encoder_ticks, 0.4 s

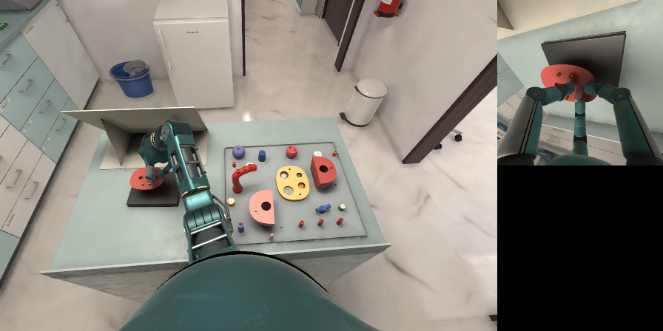R joints -17 37 70 37 -70 155, 571 272 964, -12 32 -94, -68 -71 -15, 20, tips 0 -19 152, 14 8 151, -17 10 152. Torso joints 748. Base. Head -5 54. Camera 103 -6 1632, 58 -5 -81, -9 -100 0
1851,2466,2841,2473,1251,3814,20,0,-19,152,14,8,151,-17,10,152,748,0,0,2048,1992,2668

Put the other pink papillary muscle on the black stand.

1851,2468,2848,2472,1245,3819,25,0,-21,152,16,10,152,-19,11,152,748,0,0,2048,1994,2668
